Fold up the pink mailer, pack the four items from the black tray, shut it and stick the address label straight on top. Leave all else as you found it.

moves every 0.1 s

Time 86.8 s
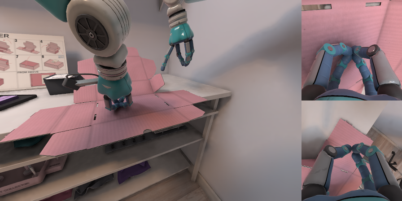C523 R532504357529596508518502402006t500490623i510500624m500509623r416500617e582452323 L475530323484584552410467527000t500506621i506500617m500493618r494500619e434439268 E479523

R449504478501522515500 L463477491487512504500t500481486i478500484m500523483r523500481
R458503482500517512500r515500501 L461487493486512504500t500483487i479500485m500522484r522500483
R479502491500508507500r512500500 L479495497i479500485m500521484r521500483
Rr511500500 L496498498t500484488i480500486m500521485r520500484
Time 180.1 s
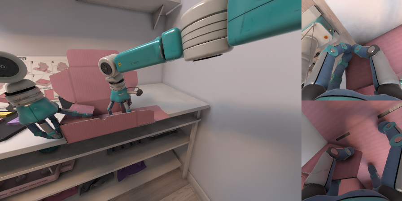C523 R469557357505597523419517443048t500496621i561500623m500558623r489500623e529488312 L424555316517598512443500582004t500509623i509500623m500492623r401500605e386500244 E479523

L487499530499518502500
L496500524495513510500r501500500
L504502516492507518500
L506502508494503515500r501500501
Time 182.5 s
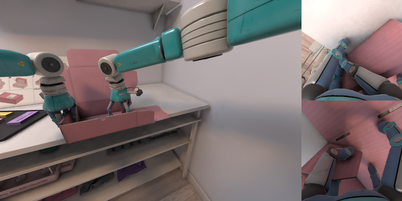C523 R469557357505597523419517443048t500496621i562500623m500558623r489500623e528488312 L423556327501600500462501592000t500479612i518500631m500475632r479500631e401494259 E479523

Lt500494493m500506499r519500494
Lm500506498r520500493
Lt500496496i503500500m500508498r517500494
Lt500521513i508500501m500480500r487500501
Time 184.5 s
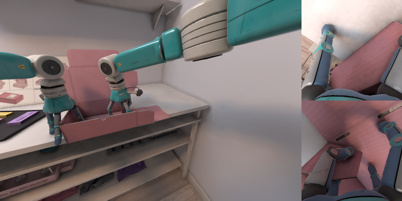C523 R469557357505597523419517444048t500496621i561500623m500558623r489500623e529488312 L422558327501600501461499592126t500598606i552500631m500410614r446500631e401495258 E479523

L503514498m500494495
L503517498i508500498m500494495
R500512498 L503520498m500495495
L503523498i507500498m500495495
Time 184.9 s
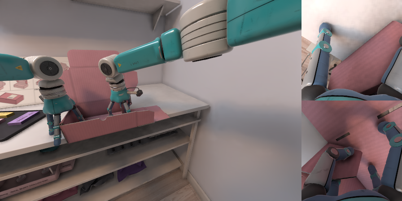C523 R469557357505597523419517444048t500496621i561500623m500558623r489500623e528488312 L422558328503600503461498592126t500598606i556500630m500404609r447500631e400496258 E479523

R500512499 L502524498i507500498r493500498
R500513499 Li507500498m500496495
Li507500498
L501524497i507500498r492500498
Li507500498r492500498
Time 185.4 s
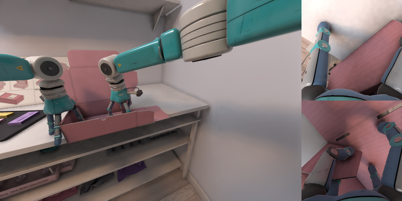C523 R469557357505597523419517444048t500496622i561500623m500558623r489500623e528488312 L422558328503600503461498592126t500598606i558500630m500403607r449500631e400496258 E479523

L500519498i507500498m500496496r492500498
L499512499
L499504500i507500497m500497497
L500496501i507500497m500500499r492500498
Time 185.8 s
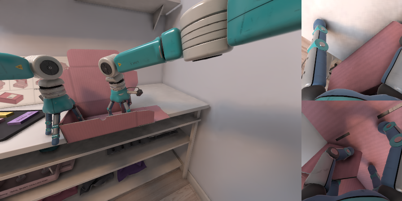C523 R469557357504597522419517443048t500496621i561500623m500557623r489500623e528488312 L422558327502600501462500592126t500598606i564500628m500400604r446500631e401495258 E479523

R500512499 L500494501i507500497
R501511499 L500495502m500502501r493500498
Li507500497r493500498
Li507500497r493500498
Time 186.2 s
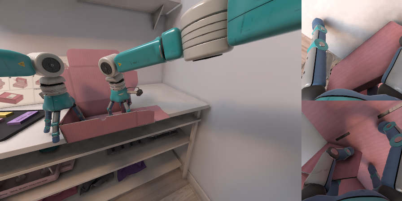C523 R469557357504597522419517443048t500496621i561500623m500557623r489500623e529488312 L422556328500600500461500592126t500598606i566500627m500405608r441500630e401494259 E479523

Li507500497m500499499r493500498
L500500500i507500497m500497498r493500497
Li507500497r493500497
Li507500497r493500497
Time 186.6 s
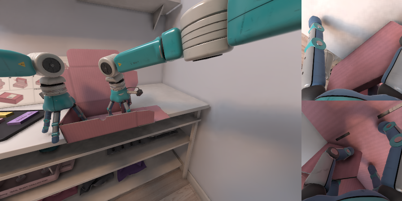C523 R469557357504597522419517443048t500496621i561500623m500557623r489500623e529488312 L422556328500600500461500592126t500598606i571500625m500402606r436500628e402494259 E479523

Li507500497r493500497
Li507500496r493500497
Li507500496r493500497
Li507500496r493500497
Lr493500497
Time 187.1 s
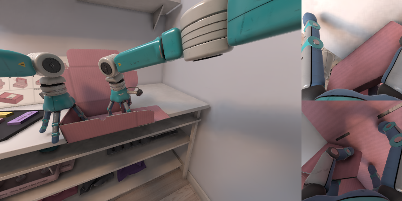C523 R469557357504597522419517443048t500496621i561500623m500557623r489500623e529488312 L422556328500600500461500592126t500598606i577500622m500402606r433500627e402494259 E479523

Li507500496r493500497
Li507500496r493500497
Li506500496r493500497
Li506500496r493500497
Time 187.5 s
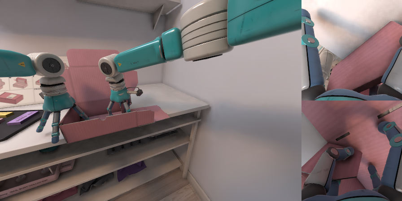C523 R469557357504597522419517443048t500496621i561500623m500557623r489500623e529488312 L422556328500600500461500592126t500598606i583500619m500402606r427500624e402494259 E479523

Li506500496r493500496
Li506500495r493500496
Li506500495r493500496
Li506500495
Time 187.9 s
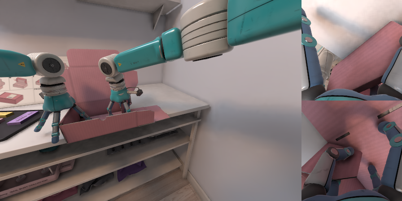C523 R469557357504597522419517443048t500496621i561500623m500557623r489500623e529488312 L422556328500600500461500592126t500598606i587500616m500402606r423500622e402494259 E479523

Lr493500496
Li506500495r494500496
Li506500495r494500496
Li506500495r494500496
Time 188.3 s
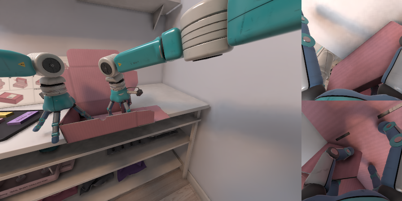C523 R469557357504597522419517443048t500496621i561500623m500557623r489500623e529488312 L422556328500600500461500592126t500598606i591500613m500402606r417500619e402494259 E479523

Li506500495r494500496
Li506500495r494500495
Li505500495r494500495
Li504500496r494500495
Li504500496
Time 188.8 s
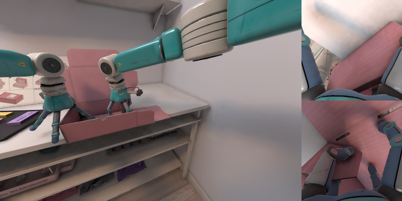C523 R469557357504597522419517443048t500496621i561500623m500557623r489500623e529488312 L422556328500600500461500592126t500598606i597500608m500402606r412500615e402494259 E479523

Lr494500495
Lr494500495
Lr494500495
L501502500r494500495
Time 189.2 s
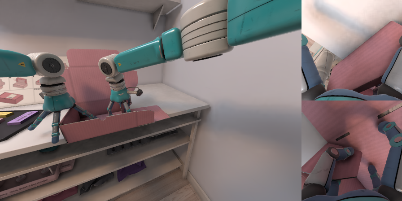C523 R469557357504597522419517443048t500496621i561500623m500557623r489500623e529488312 L422556328500600500461500592126t500598606i600500605m500402606r407500611e402494259 E479523

L502507498r495500495
L502512497r495500495
L501512498
L501511499r496500495
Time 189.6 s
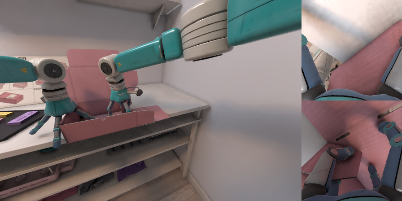C523 R469557357504597522419517443048t500496621i561500623m500557623r489500623e529488312 L423560327500600500461500592126t500598606i600500605m500402606r403500608e402496258 E479523

L501510500
L500508500
Lt500499500
Lr496500496
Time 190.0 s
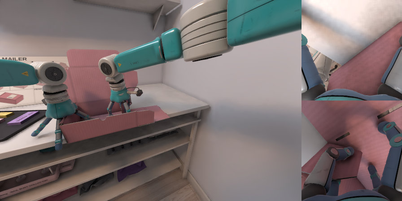C523 R469557357505597523419517443048t500496621i561500623m500558623r489500623e528488312 L423562327500600501461499592126t500598606i600500605m500402606r403500607e402497258 E479523

Lt500499500
Lr497500497
Lt500501499r500500499
Lt500503498
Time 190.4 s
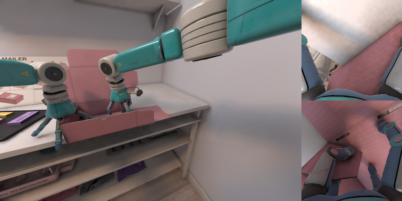C523 R469557357504597522419517443048t500496621i561500623m500558623r489500623e528488312 L423562327501600501461499592126t500596606i600500605m500402606r400500605e402497258 E479523

Rt500504498m500500501r510500495 Lt500504497r502500501
Rt500490499m500501501r493500500 Lt500504497
Lt500504497
R500511499t500490498r493500499
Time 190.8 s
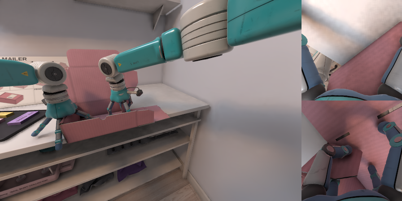C523 R469557357504597523419517443055t500489621i561500623m500557623r486500622e528488312 L423562327500600501461499592126t500599605i600500605m500402606r405500609e402497258 E479523

Rt500490497i501500501m500502501r492500499 Lt500501499
Rt500489498i501500502r493500501 Lt500497502
Rt500484500i500500502m500502502r495500501 Lt500496502
Lt500496502
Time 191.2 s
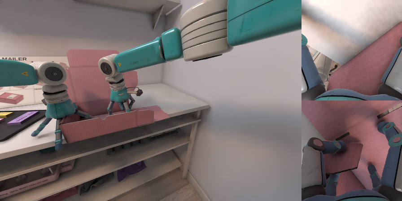C523 R469557357505597523419517443069t500475619i561500624m500557624r479500622e528488312 L423562327500600501461499592126t500598605i600500605m500402606r405500609e402497258 E479523

Lt500496501
Rt500507504i501500499m500501499 Lt500499500
Ri502500497m500503497r497500501 Lt500502499
Rt500511503i503500496m500505496r496500501 Lt500504498
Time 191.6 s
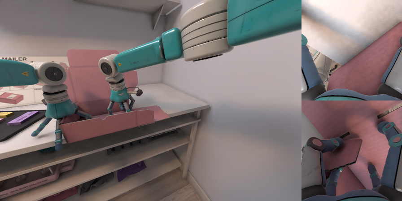C523 R469557357504597523419517443072t500472622i561500623m500557624r478500622e528488312 L423562327501600501461499592126t500594607i600500605m500402606r405500609e402497258 E479523

Rt500513501r496500502 Lt500504498
Rt500514498i502500500m500504499r496500501 Lt500504497
Rt500510497i497500503m500502502r498500500 Lt500504497
R501499497
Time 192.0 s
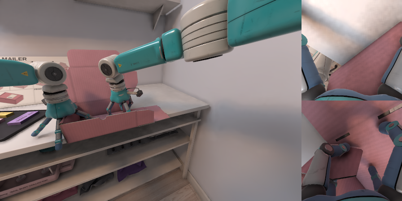C523 R469557357504597523419517444057t500488622i562500620m500558621r476500624e528488312 L423562327501600501461499592126t500599605i600500605m500402606r405500609e402497258 E479523

R501484496 Lt500502499
R501469496t500486500i501500501m500499502r502500499 Lt500499500
R500460495t500488499 Lt500497502
R501460495t500486500
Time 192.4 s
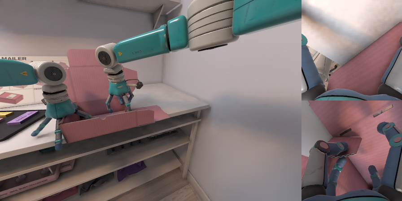C523 R470546355505597524420518444066t500479621i560500623m500559623r476500623e533481316 L423562327500600501461499592126t500599605i600500605m500402606r405500609e402497258 E479523

R501469497t500495501m500499500 Lt500496502
Rt500500502
R499497499 L500507498t500497501
R500500500 Lt500500499
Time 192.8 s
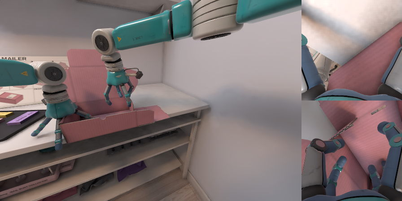C523 R470539354505597524420518443069t500475623i561500623m500558623r477500623e534477317 L423562327500600501461499592126t500595607i600500605m500402606r405500609e402497258 E479523

Rt500501500 Lt500503499
R500499500r500500501 L500499500500500500500t500505498
Lt500504498
Lt500504497
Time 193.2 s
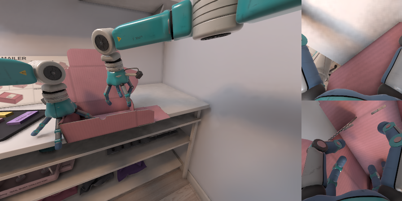C523 R470539353505597524420518443068t500476623i561500623m500558623r477500623e535477317 L423561327501600502461499592126t500598606i600500605m500402606r405500609e402497257 E479523

Lt500501499
Lt500498501
hold
R501493500 Lt500496502
R501485500499500501500 Lt500496501
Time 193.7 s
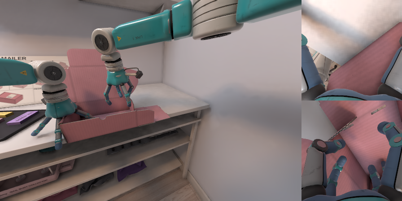C523 R470538353505597524420518443068t500476623i561500623m500558623r477500624e535476317 L423562327501600502461499592126t500597606i600500605m500402606r405500609e402497257 E479523

R501486500 Lt500497501
Lt500500499
R500498499 Lt500504498
hold
Rt500504500i495500500m500495500r493500500 Lt500505498
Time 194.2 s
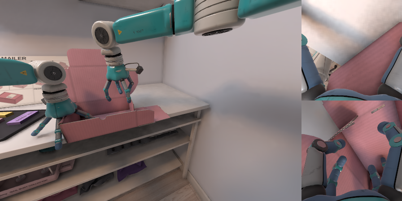C523 R471534354504597523419517443067t500476623i561500623m500557623r477500624e536474317 L423562327501600502461499592126t500597606i600500605m500402606r405500609e402497257 E479523

Rt500511502i482500502m500483501r488500501 Lt500504497
Rt500512501i484500502m500488502r483500503 Lt500503497
Rt500511499i492500503m500493503r483500502 Lt500500499
Ri493500503m500493503r482500501 Lt500499500
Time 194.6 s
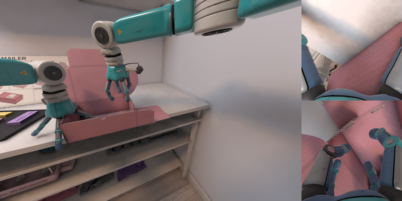C523 R471534354504597523419517443042t500490624i547500626m500545626r458500626e536474317 L423562327501600502461499592126t500598606i600500605m500402606r405500609e402497257 E479523

Rt500503499i492500502m500492502r482500499 Lt500498500
Ri489500501m500489501r482500498 Lt500499500
Ri488500500m500488500r482500496
Ri488500500m500488500r482500495 Lt500502499
